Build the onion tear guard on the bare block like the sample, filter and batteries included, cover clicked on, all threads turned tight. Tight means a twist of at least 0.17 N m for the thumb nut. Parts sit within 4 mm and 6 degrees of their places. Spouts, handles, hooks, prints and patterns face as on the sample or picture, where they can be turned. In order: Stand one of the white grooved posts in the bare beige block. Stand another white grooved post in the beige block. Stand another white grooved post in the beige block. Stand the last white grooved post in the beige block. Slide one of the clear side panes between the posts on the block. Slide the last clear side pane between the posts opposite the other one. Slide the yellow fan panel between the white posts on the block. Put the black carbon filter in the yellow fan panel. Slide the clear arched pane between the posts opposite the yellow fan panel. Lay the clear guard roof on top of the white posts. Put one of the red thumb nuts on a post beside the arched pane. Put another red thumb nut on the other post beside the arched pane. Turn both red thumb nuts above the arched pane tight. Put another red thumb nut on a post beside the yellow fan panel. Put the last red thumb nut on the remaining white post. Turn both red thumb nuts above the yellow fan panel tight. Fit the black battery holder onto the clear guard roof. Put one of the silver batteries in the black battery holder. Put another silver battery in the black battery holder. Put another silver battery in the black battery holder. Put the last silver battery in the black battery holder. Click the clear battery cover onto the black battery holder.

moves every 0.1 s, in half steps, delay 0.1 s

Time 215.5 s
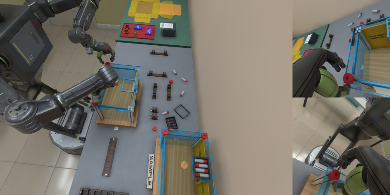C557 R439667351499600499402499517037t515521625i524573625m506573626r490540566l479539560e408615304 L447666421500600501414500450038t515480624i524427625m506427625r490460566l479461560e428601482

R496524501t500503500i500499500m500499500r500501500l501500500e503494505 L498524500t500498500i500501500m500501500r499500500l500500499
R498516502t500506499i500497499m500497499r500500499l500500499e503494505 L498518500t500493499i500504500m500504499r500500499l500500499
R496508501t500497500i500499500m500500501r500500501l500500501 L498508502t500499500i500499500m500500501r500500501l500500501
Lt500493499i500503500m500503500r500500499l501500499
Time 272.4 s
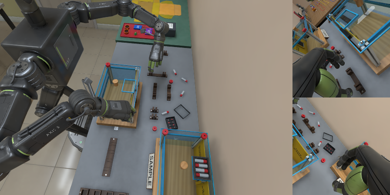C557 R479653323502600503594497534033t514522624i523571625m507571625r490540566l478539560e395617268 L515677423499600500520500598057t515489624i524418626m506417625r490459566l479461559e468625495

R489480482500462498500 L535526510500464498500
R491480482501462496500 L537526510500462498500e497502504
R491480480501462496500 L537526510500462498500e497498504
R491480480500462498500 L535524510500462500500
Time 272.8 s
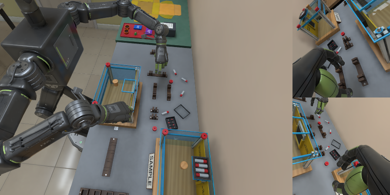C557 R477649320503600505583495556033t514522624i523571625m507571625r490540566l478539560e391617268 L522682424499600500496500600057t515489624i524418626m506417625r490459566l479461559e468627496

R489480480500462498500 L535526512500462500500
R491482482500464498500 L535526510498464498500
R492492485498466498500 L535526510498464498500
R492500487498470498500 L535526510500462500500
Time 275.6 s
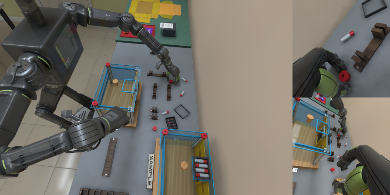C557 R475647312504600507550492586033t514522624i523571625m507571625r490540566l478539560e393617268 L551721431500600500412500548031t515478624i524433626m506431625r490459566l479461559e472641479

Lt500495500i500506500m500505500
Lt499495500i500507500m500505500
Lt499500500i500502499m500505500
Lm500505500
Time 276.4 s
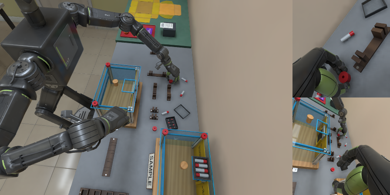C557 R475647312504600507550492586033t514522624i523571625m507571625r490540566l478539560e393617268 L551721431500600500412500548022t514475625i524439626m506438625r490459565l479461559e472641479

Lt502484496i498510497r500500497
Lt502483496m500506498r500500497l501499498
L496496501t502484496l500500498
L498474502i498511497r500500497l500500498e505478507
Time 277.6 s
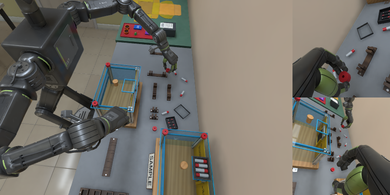C557 R475647312504600507550492586033t514522624i523571625m507571625r490540566l478539560e393617268 L539687428500600500420500560020t514474624i525439627m507438625r490458557l478459551e469621494

L404440481500516500500
L400448480500516500500
L398450478500516502500e475472532
L396452477500516502500e478470525
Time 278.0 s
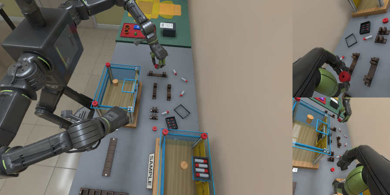C557 R475647312504600507550492586033t514522624i523571625m507571625r490540566l478539560e393617268 L522676424501600501427500568020t515474624i525439627m507439625r490457556l478458551e463614504

L398456478500516502500e480476521
L402466478500516502500e483484520
L410476480500514502500e488488514
L435494488500510502500
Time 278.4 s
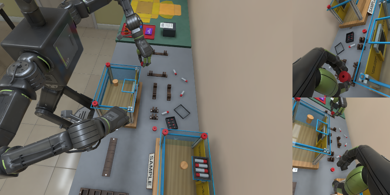C557 R475648312504600507550492586033t514522624i523571625m507571625r490540566l478539560e393617268 L498666418501600500436500577020t515474625i525439627m507439625r490457556l478458551e458609509

L462508494500506502500
L484510497
hold
L498500502
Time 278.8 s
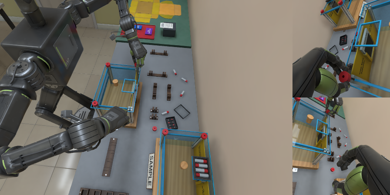C557 R475647312504600507550492586033t514522624i523571625m507571625r490540566l478539560e393617268 L491667417500600500439500579020t515474625i525439627m507439625r490457556l478458551e458609510

hold
hold
L500500500498502502500
L500504500
L500506500498500502500
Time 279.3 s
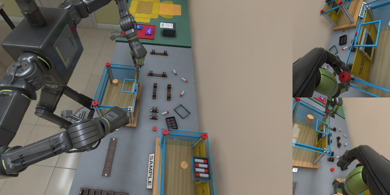C557 R475647312504600507550492586033t514522624i523571625m507571625r490540566l478539560e393617268 L491668417499600500440500580020t515474625i525439627m507439625r490457556l478458551e458609510

L500508500
L500508500
L498508502
L498508502
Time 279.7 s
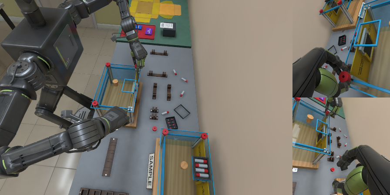C557 R475647312504600507550492586033t514522624i523571625m507571625r490540566l478539560e393617268 L491670416498600499440500580020t515474625i525439627m507439625r490457556l478458551e458610509

L498508502
L498504502
L498498502
hold
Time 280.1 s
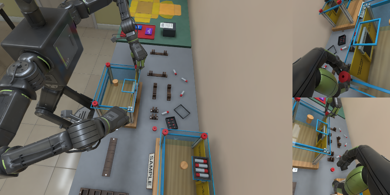C557 R475647313504600507550492586033t514522624i523571625m507571625r490540566l478539560e393617268 L491671416499600499440500580020t515474625i525439627m507439625r490457556l478458551e458611509

hold
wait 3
Lt502485496i497510496m499504498
Lt501493499i499504499m500502500
L497498504t500501500i500499500m500499500
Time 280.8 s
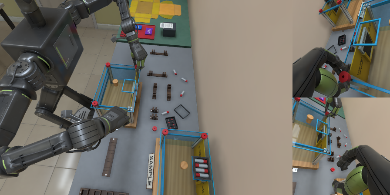C557 R475647313504600507550492586033t514522624i523571625m507571625r490540566l478539560e393617268 L491671416498600499440500580020t515474625i525439626m506439625r490457556l478458551e458611509

Lt500503500i500498500m501497500
Lt500504500i500496500m500496500
L498498502t500507500i500488499m500491500r500502502l500501501
Lt500503500i499489499m500493500r500502506l501502505
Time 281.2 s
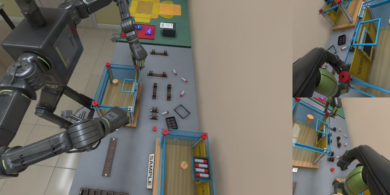C557 R475648312504600507550492586033t514522624i523571625m507571625r490540566l478539560e393617268 L491671416498600499440500580026t515477625i525436627m507436625r490457556l478458551e458611509

Lt500499500i499495499r500500505l500501504
Lr500500503l501502504
Lr500500502l501501504
L500496502i500501500r500500502l501500504
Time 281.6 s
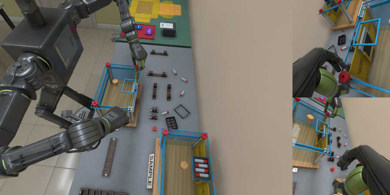C557 R475647312504600507550492586033t514522624i523571625m507571625r490540566l478539560e393617268 L491671416498600499440500580035t515478625i524427625m507429625r490459562l478461556e458611509

L500494502r500500502
L498494502r500500502
Lr500500502l500500501
L498496502
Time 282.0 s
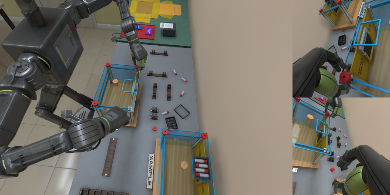C557 R475647312504600507550492586033t514522624i523571625m507571625r490540566l478539560e393617268 L491670416498600499440500580034t515478625i524428625m507429625r490459564l479461559e458611509

Lr500501501
hold
Rt501497500i500504500m500504500
R509510509t501488500i500512500m500512500 L498484502
R522530518496498497500 L497464504
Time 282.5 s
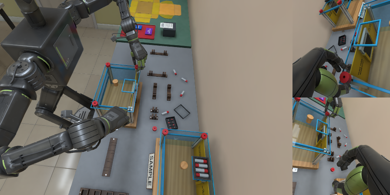C557 R475647312504600507550492586033t514522624i523571625m507571625r490540566l478539560e393617268 L491670416498600499440500580034t515478625i524428625m507429625r490460566l479461560e458611509

R538552528495496495500 L497450518498502500500
R553570537493496495500 L498444536498506500500
R560580542493496493500 L498446564498508500500
R562580544493496493500 L496452587496512497500
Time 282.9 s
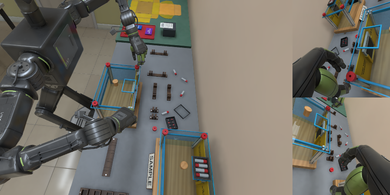C557 R481656316505600505548493587056t515511624i523582625m507582625r490540566l478539560e401619269 L491662418499600498440501580034t515478625i524428625m507429625r490460566l479461560e454607513

R560580544493496493500 L494458600496514497500
R560580542491496493500 L495462605496514497500
R560582540491496493500e569528527 L495466605498514498500
R560584540493496491500e566530531 L495468605498514498500
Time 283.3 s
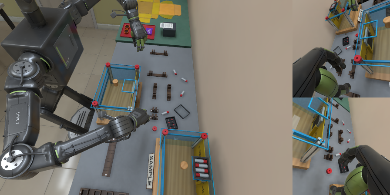C557 R496676326510600499545497589057t515511624i523583625m507583625r490540566l478539560e415625272 L491651439500600495449504586034t515478625i524428625m507429625r490460566l479461560e438610525

R560584540493496491500e567534537 L497470605498514498500
R559584538493496493500 L496474605498514498500
R553584535493496493500 L496480601498514498500
R546582530493496493500 L495490594498514498500
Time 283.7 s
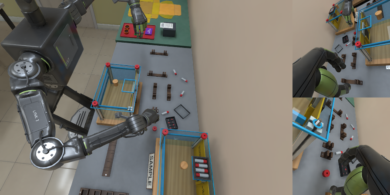C557 R510695335515599494541499591057t515510624i523583625m507583625r490540566l478539560e429633280 L490645462502600493458507590034t515478625i524428625m507429625r490460566l479461560e423613532

R531566521 L497502570498512498500
R517548511496498497500 L497512542
R506524501 L497512516
R500510498500500498500 L497506504502502500500
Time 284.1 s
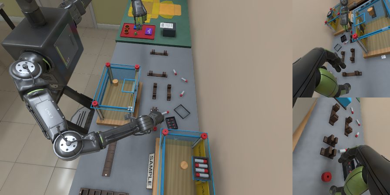C557 R517709340518598491539501592057t515510624i523583625m507583625r490540566l478539560e437640288 L490645477503600491465510593034t515478625i524428625m507429625r490460566l479461560e416616534

hold
hold
hold
hold
hold
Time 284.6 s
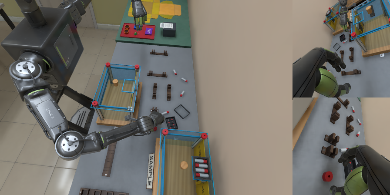C557 R518711339519598491539501592057t515510624i523583625m507583625r490540566l478539560e437641288 L490647478503600491466509594034t515478625i524428625m507429625r490460566l479461560e416616534

R498496498 L497496495
hold
L499496496
hold
hold
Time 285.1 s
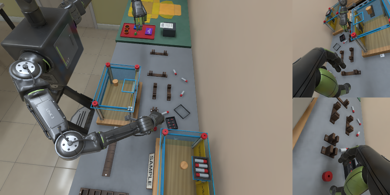C557 R518711339519598491539501592057t515510624i523583625m507583625r490540566l478539560e437641288 L490646478503600492466509594034t515478625i524428625m507429625r490460566l479461560e416616534

R498510498t500506500i500495500m500495500
R500522498
R500534500t500506500i500495500m500495500
R500538500t500504500i500496500m500495500e504512511
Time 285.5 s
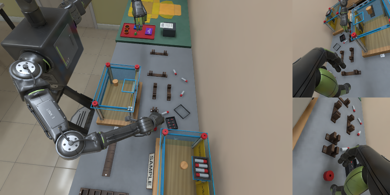C557 R518713339519598491539501592049t515515624i523579625m507579625r490540566l478539560e437642289 L490646477503600492466509594034t515478625i524428625m507429625r490460566l479461560e416616534

R498534500t500504500i500496500m500495500
R498526500i500496500m500495500
R496518499t499503500i500496500m500495500
R498508498t499503500i500496500m500495500
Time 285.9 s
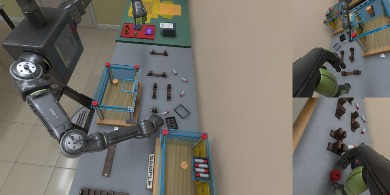C557 R518721339519598491539501592039t516519624i523574625m507573625r490540566l478539560e438645291 L490646477503600492466509594034t515478625i524428625m507429625r490460566l479461560e416616534

R498502498i500496500m500495500
Rt500503500m500495500
Rt500503500i500496500m500495500
Rt500503500m500495500
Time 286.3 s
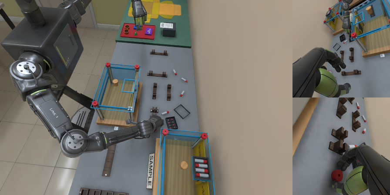C557 R518721340519598491539501592032t515522624i523571625m507567625r490540566l478539560e438646291 L490646478503600491466509594034t515478625i524428625m507429625r490460566l479461560e416616534

Rt500503500i500496500m500495500
Rt500503500i500496500m500495500
Rt500499500i500496500m499500500
Ri500495500m500501499
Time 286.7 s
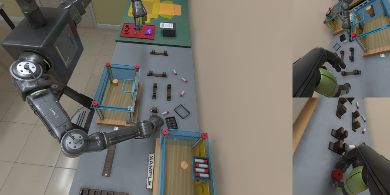C557 R518721340519598492539500592026t515524624i523569625m507562626r490540566l478539560e438646291 L490646478503600492466509594034t515478625i524428625m507429625r490460566l479461560e416616534

Ri500495500
R497504495i500495500
Ri500494499
Ri500494499
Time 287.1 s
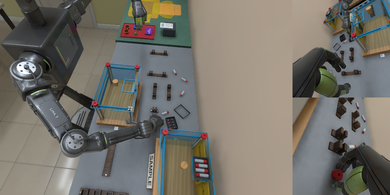C557 R518721340519598492539500592025t515523624i523565626m506563625r490540566l478539560e438646291 L490646478503600491466509594034t515478625i524428625m507429625r490460566l479461560e416616534

Ri500494500
Rt501504500i500499500m500499500
Rt501510499i499497499m500497499r500500498l501500498
Rt501515497i499495497m499495498r500500497
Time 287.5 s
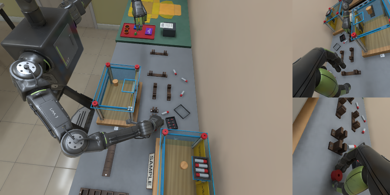C557 R518721340519598492539500592024t515523624i524561626m507562625r490540566l478539560e438646291 L490646478503600492466509594034t515478625i524428625m507429625r490460566l479461560e416616534

Rt501514497i499493498m499495498l501500497
Rt501514497i499491497m500493498r500500497
Rr500500497l501500497
R496500497r500500497
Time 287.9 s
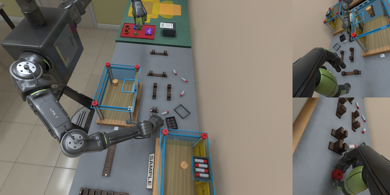C557 R518721340519598492539500592020t515526624i524562625m506561624r490540563l479539557e438646291 L490646478503600492466509594034t515478625i524428625m507429625r490460566l479461560e416616534

R496482497r500500497l500500498
R496458497r500500497l500500498
R498426498500506500500t501510498i499494499m499496499l500500498
R498406500500512500500r500501498l500501498 L496498499
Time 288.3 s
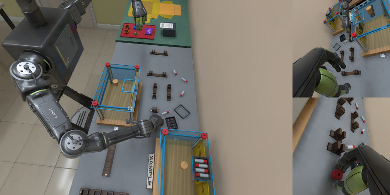C557 R518718339519598491539501592020t515526624i524561625m507561625r491540559l479539554e438644290 L490646477503600492466509594034t515478625i524428625m507429625r490460566l479461560e416616534

R498396500500514500500
R496396501500514500500m500496498r499501499l500501499e493446479
R492398501500514500500e493446481
R486398502500516500500r499501499l500501499
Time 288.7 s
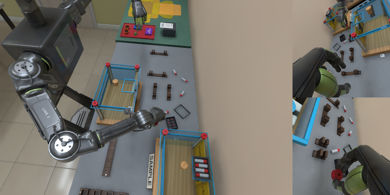C557 R518697339518598489548501588021t515526624i524562626m506561625r490541557l479540552e436634285 L490646478503600492466509594034t515478625i524428625m507429625r490460566l479461560e416616534

R473400506502518500500
R460406510502518500500
R443420513500518500500t501512497i498493497m500495498r500502499
R428434517500518500500t501514497i498492497
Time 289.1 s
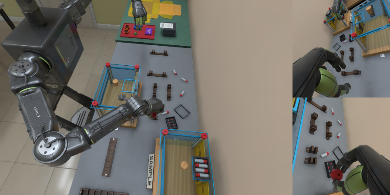C557 R513676340517598487559501581021t515526624i524561626m506561625r490542556l478541551e432624280 L490646478503600492466509594034t515478625i524428625m507429625r490460566l479461560e416616534

R414450521500518500500t501514496m500494497
R407468522500516500500m500494498
R412486520500516500500e468484485
R424498518502514502500e472494487
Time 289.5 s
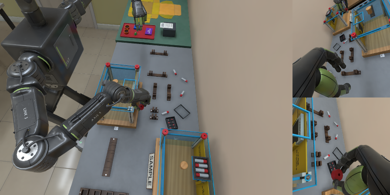C557 R496665345516597484569500573020t515526624i523561625m507560625r490543556l478541551e423620275 L490646478503600492466509594034t515478625i524428625m507429625r490460566l479461560e416616534

R449510512502510502500e483502491
R473520506
R489516502t501512497i499493498m499495498
Rt501510498i499494498m499496498
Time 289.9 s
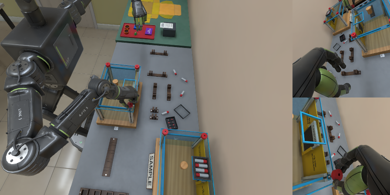C557 R484667347515598483574500567020t515526624i523561625m507561625r490543556l478541551e419620274 L490647478503600492466509594034t515478625i524428625m507429625r490460566l479461560e416616534

hold
hold
R496500497
R496504497498500498500
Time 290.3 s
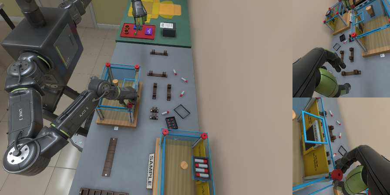C557 R484668348514598484574501567020t515525624i523561625m506560625r490543556l478541551e419620274 L490646478503600492466509594034t515478625i524428625m507429625r490460566l479461560e416616534

R496508499
R496508499498500498500
R496508497
R496510497
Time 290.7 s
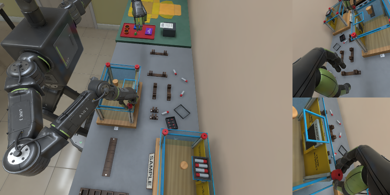C557 R484669347515597483574500567020t515525624i523561625m506560625r490543556l478541551e419621274 L490646477503600492466509594034t515478625i524428625m507429625r490460566l479461560e416616534

R496510499
R498508500
R498506500
hold
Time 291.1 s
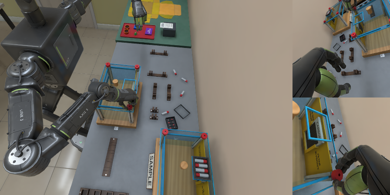C557 R484672347516597482574500567020t515525624i523561625m506560625r490543556l478541551e419621274 L490646477503600492466509594034t515478625i524428625m507429625r490460566l479461560e416616534

R498498500t501513497i499494498
Ri499493498
Rm500496498
hold
